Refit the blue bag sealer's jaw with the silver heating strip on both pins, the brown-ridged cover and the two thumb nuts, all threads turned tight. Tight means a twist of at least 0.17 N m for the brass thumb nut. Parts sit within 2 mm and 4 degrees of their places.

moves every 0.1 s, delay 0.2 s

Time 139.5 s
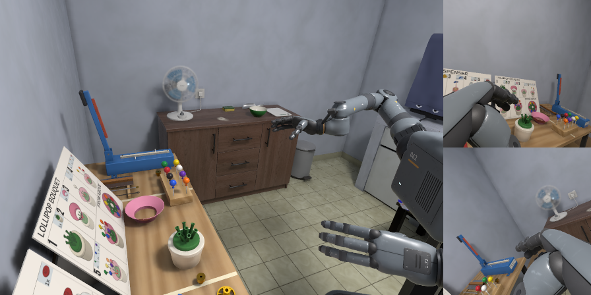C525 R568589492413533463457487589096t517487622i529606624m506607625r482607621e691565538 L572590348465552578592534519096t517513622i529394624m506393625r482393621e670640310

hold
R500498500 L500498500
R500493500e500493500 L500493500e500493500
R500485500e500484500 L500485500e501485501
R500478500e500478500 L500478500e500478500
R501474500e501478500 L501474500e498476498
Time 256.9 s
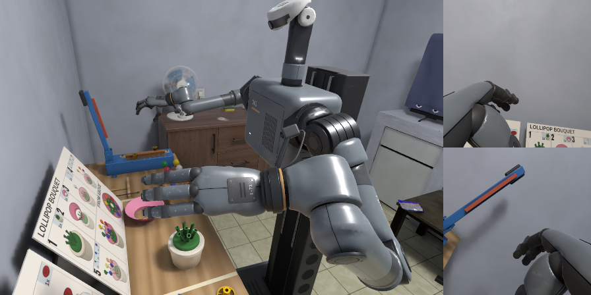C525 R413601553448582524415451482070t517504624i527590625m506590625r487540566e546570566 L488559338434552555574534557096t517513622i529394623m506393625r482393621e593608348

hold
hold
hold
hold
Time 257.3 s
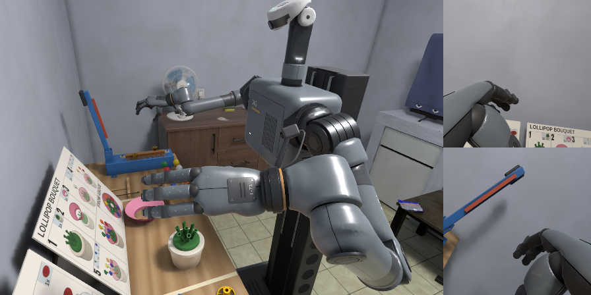C525 R413601553448582524415451482070t517504624i527590625m506590625r487540566e546571566 L489559338434552554574534557096t517513622i529394623m506393625r482393621e593608348

hold
hold
hold
hold
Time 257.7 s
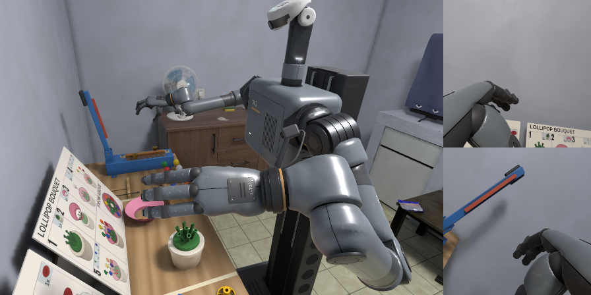C525 R413601553448582524415451482070t517504624i527590625m506590625r487540566e546571566 L489559338434552554574534557096t517513622i529394623m506393625r482393621e593608348

done
